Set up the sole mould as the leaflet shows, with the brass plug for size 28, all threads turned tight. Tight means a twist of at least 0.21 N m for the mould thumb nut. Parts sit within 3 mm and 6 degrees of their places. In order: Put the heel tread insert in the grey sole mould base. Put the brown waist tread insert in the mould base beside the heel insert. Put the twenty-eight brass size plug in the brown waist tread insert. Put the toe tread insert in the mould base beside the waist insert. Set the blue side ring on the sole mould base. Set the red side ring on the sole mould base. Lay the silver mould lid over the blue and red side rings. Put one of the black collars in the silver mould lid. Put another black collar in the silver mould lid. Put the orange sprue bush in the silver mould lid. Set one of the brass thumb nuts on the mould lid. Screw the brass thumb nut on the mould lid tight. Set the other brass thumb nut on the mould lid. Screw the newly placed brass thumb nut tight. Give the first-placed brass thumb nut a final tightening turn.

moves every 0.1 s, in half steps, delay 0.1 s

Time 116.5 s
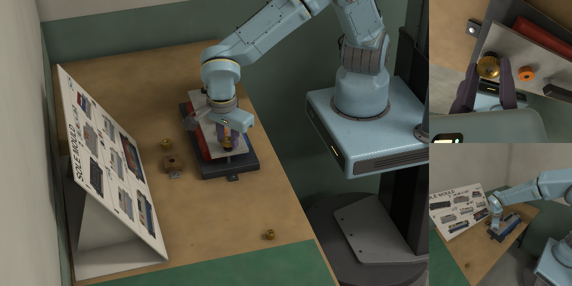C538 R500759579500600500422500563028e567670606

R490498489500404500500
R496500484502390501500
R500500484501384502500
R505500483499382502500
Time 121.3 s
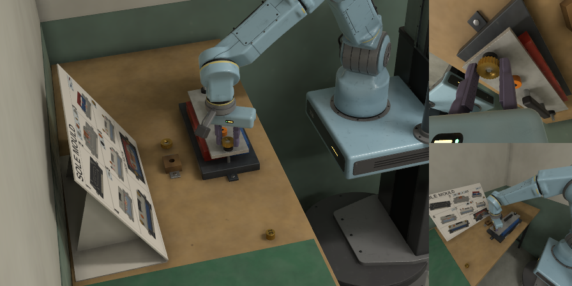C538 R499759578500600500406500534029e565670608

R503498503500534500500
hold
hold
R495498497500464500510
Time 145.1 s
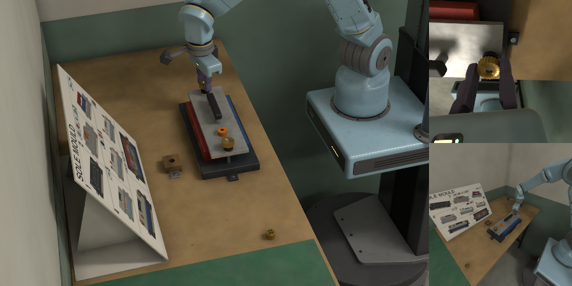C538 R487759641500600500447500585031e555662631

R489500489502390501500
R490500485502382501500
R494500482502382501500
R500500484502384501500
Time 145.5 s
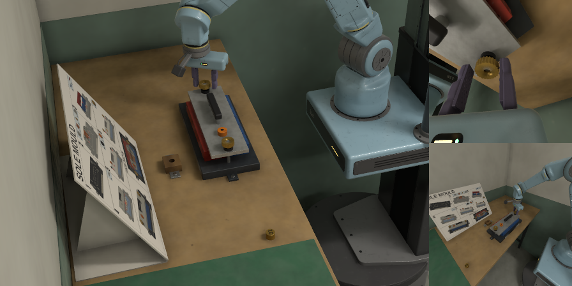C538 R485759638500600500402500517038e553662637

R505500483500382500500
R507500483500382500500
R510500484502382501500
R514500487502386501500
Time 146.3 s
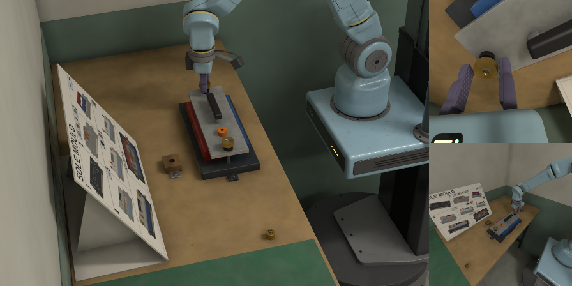C538 R489759633499600500501500400038e554659648

R515500506502392499500
R514500510501394498500
R511500511500396500500
R509500513500398500500
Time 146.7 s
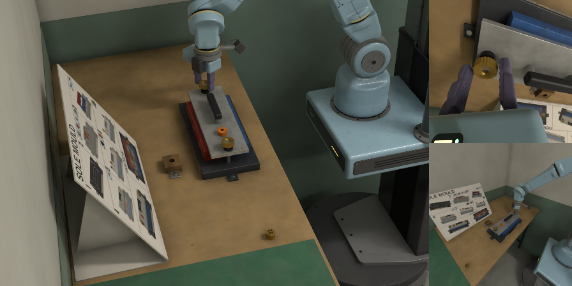C538 R492759634500600500574500433038e555658653

R507500514502398501500
R504502516502398501500
R502500517500398500500
R498500516500398500500
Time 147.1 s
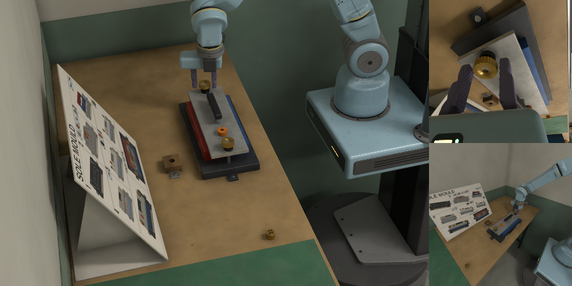C538 R494759638500600500600500504038e555657658

R493500513500404500500
R490500508502414501487
R493500502500466500500
R499500496500536500500
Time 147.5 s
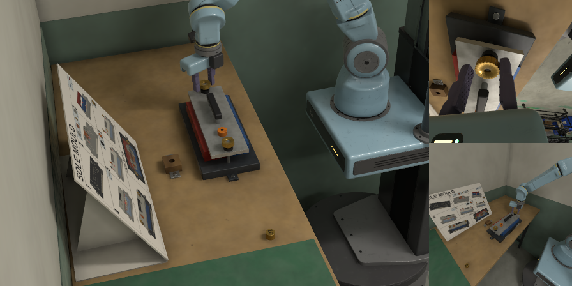C538 R492759640500600500576500564035e554658663

R503500490500580500500
R503500488498596499500
R501500488498602499494
R499500487500604500500
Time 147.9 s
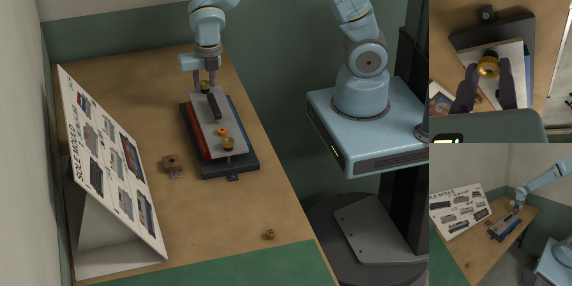C538 R493759638500600500599500510029e554658660

R497500489500602500500
R495500488498604501500
R492500490498606501500
R492500492500608500500
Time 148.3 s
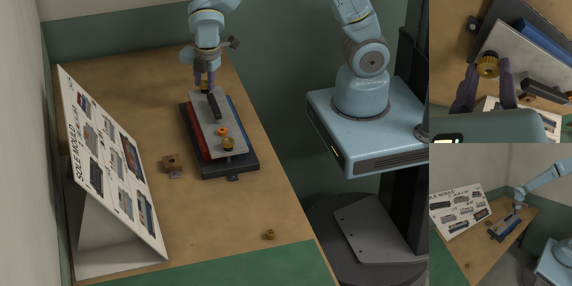C538 R492759635500600500577500437029e554658655

R489500493501608498500
R489500495498610499500
R488500499498612499500
R487500501498612499500
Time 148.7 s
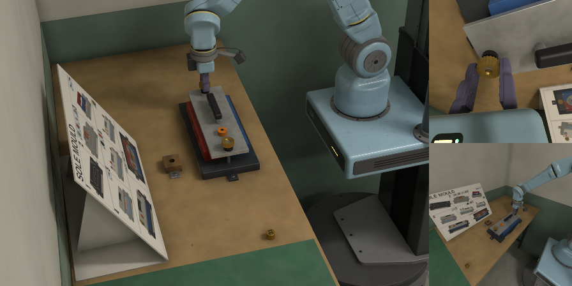C538 R489759634500600500506500400029e554659650

R489500503498612499500
R490500506498612499500
R492498508498618499500
R493498511498618499500
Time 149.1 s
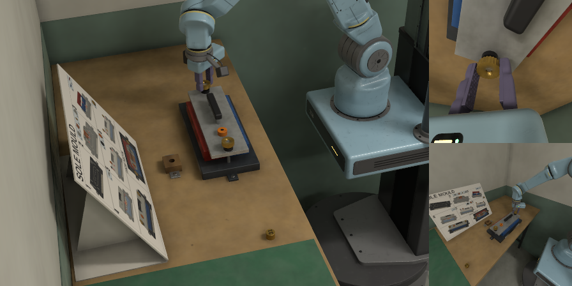C538 R486759635500600500428500430029e553660645

R496498514498618499500
R498498514498618499500
R503498513498618501500
R505500514498618499500e509506465
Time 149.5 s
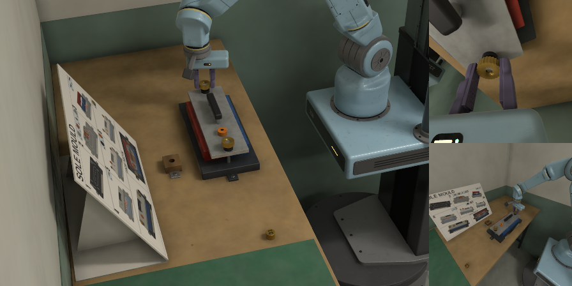C538 R485759638500600500401500513028e553661639

R509500513498618499500e510506463
R510500509500610500500
R511500507500596500500
R510500503498566499500
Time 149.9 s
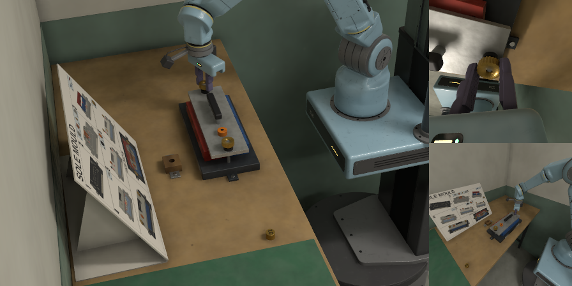C538 R487759640500600500445500583028e555662632

R506500502500530500500
hold
hold
R494500500500464500510
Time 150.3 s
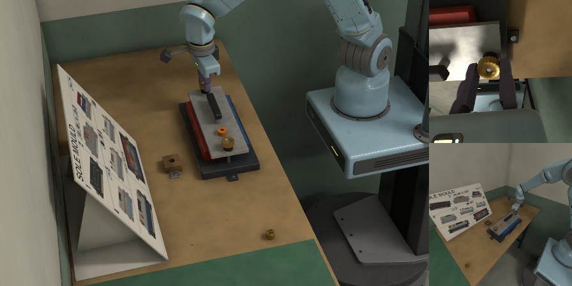C538 R488759641499600500464500593028e556663629

R490498499501428498500
R487500494501402498500
R489500489502388501500
R491500485502384501500
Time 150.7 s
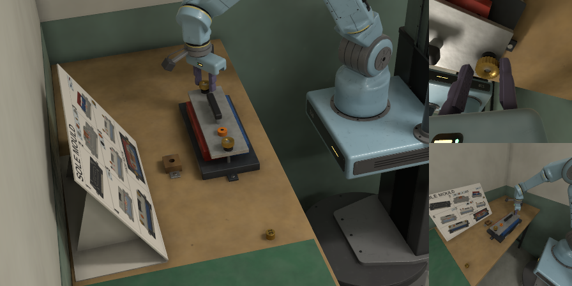C538 R486759640500600500419500559038e554662634

R494500482502384501500
R499500481500380500500
R503500482500382500500
R506500485502382501500
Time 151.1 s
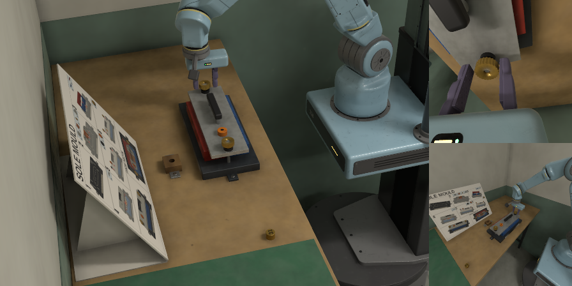C538 R485759636500600500404500473038e552661640

R510500486502384501500
R514500487502386501500
R517500492502388501500
R518500496502388501500
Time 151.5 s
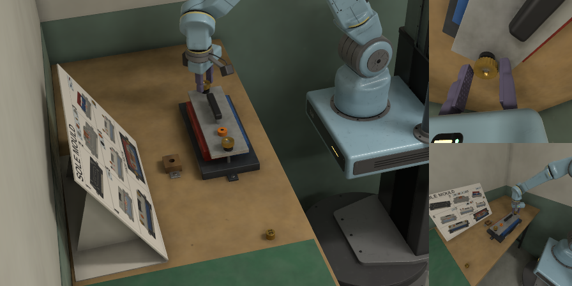C538 R487759633500600500459500409038e553660645

R516500500502386501500
R516500502502388499500
R517500505501392498500
R514500508500396500500
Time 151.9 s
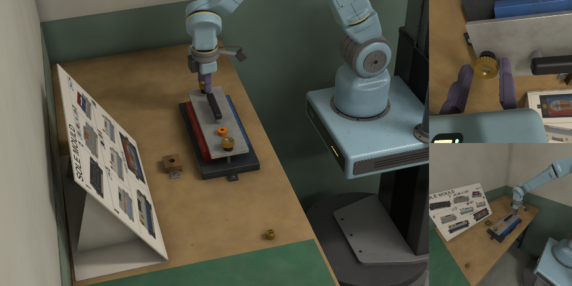C538 R491759633500600500542500409038e554659650

R511500511502396501500
R509500513502398501500
R507500514500396500500
R504500516500398500500
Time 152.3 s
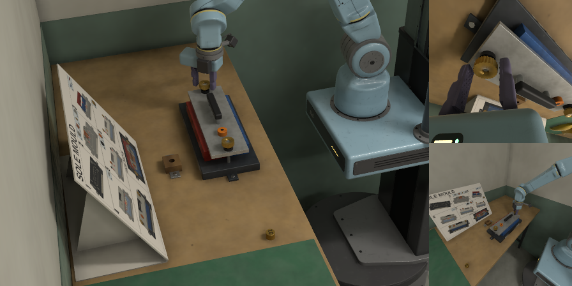C538 R493759636500600500594500465038e555658655

R500502516502398501500
R498500516502398501500
R494500513500404500500
R489500510500412500487
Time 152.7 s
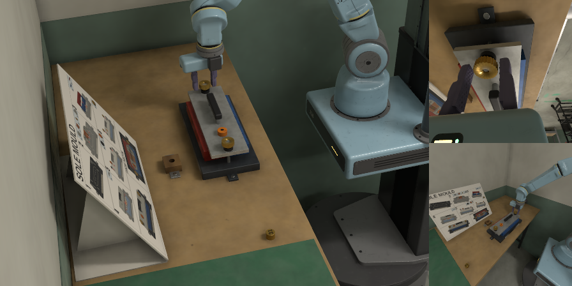C538 R493759639500600500591500541038e555658661

R491500502500466500500
R500500494500534500500
R505500489500580500500
R504500486498598499500
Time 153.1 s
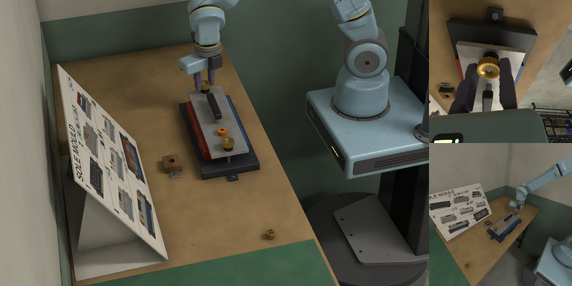C538 R492759639500600500588500547029e553658662

R502500486498602499494
R500500485498604499500
R497500487498604499500
R495500486498606499500
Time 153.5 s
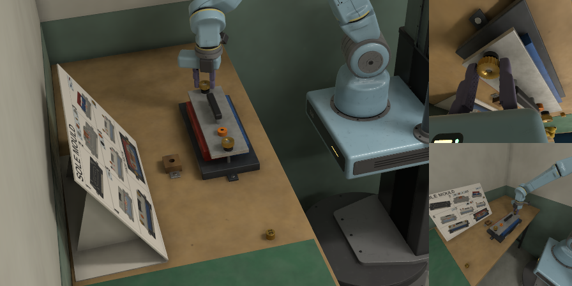C538 R492759637500600500596500472029e554658657

R493500488498606499500
R490500491498608499500
R487500493498608499500
R487500494498608499500
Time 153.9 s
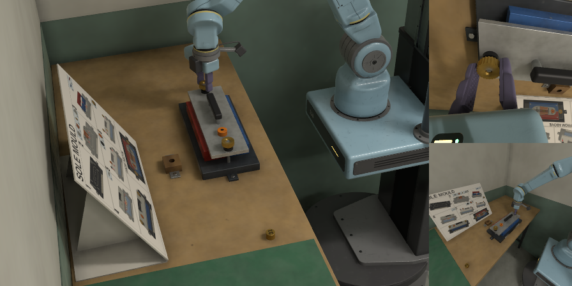C538 R491759634500600500545500411029e554658652

R486500498498610499500
R487500501498612499500
R487500503498612499500
R488500507498614499500
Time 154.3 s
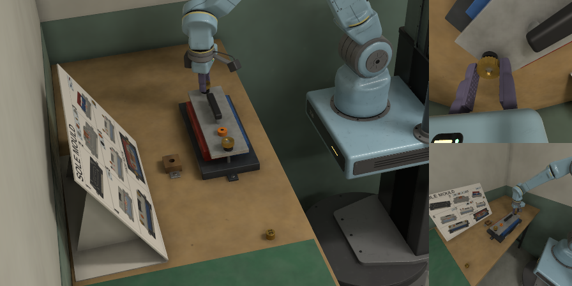C538 R488759634500600500464500407029e553659647

R489500510498616499500
R493500511498618499500
R496500514498616499500
R498500514498618499500
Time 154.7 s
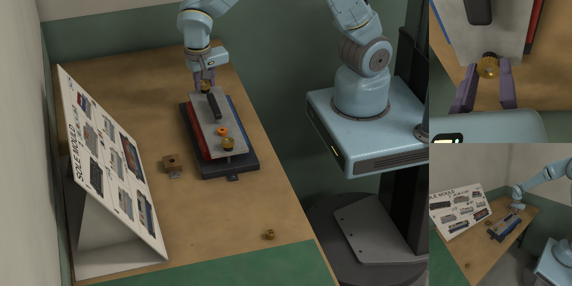C538 R486759636500600500405500469029e553661642

R503500513500618500500
R505500514500618500500
R510500511498618499500
R510500509498608499500
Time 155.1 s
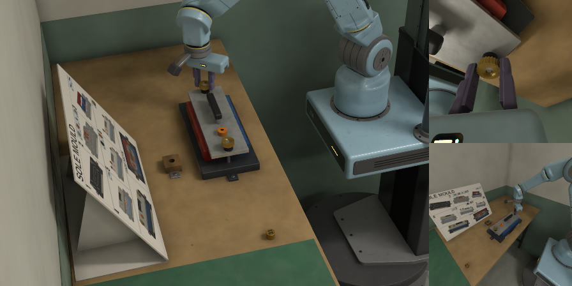C538 R486759639500600500416500555029e553662636

R511500505498594499500
R510500503500568500500
R504500501500532500500
R502500499
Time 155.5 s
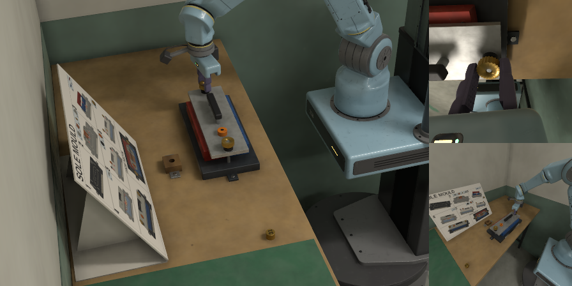C538 R488759641500600500463500593029e555663630

hold
hold
R496498499500464500510
R490498499500428500509
R487498494500402500500
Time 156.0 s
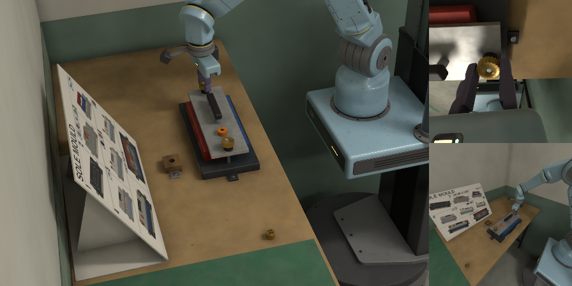C538 R487759641500600500455500589029e555663631

R489500489502388501500
R491500485502384501500
R494500484502382501500
R498502483502382501500
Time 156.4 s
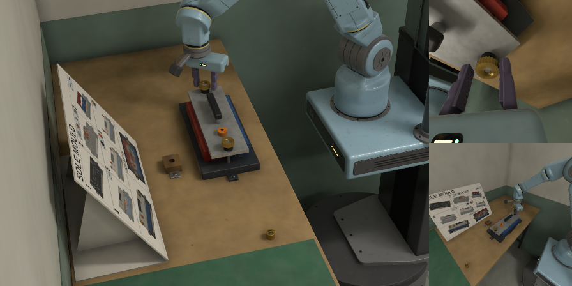C538 R485759639500600500404500529038e553662637

R503500482502382501500
R507500483500384500500
R510500484501382498500
R513500489502386501500
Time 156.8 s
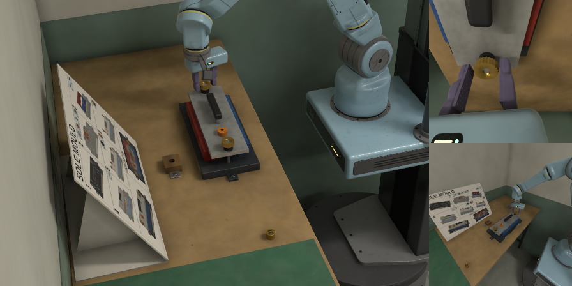C538 R485759635500600500418499443038e552661643

R517500492502388501500
R518500496502388501500
R517500498502388501500
R518500503502388501500
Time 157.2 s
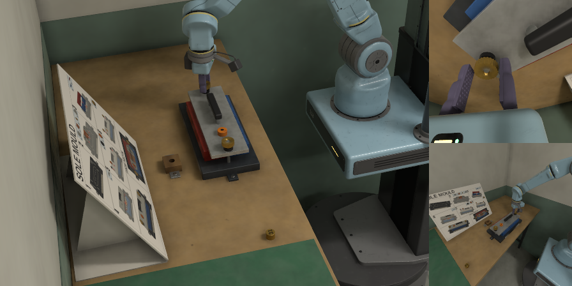C538 R489759633500600500490500401038e553659648

R515500506500392500500
R513500507500396500500
R511500511502396501500
R509500513502396501500
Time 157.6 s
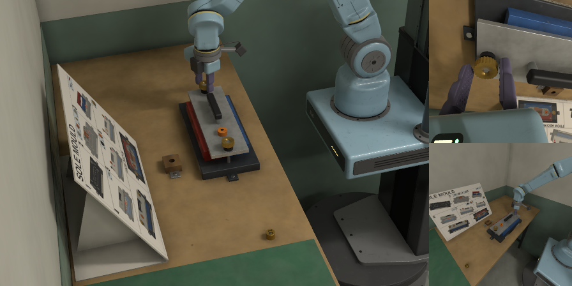C538 R492759634500600500566500425038e554658653

R507500514502398501500
R504500516502398501500
R502500517500398500500
R498502516501398498500
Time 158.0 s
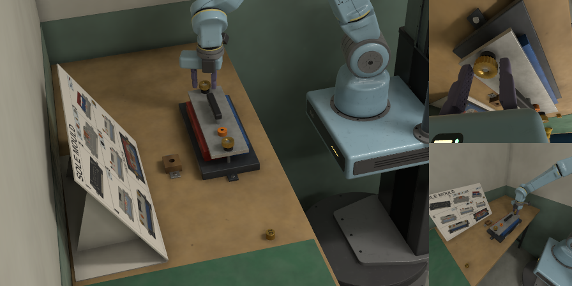C538 R494759637500600500600500495038e555658658

R493502513502404499500
R490500508502414501488
R493500502500468500500
R499500496498536499500
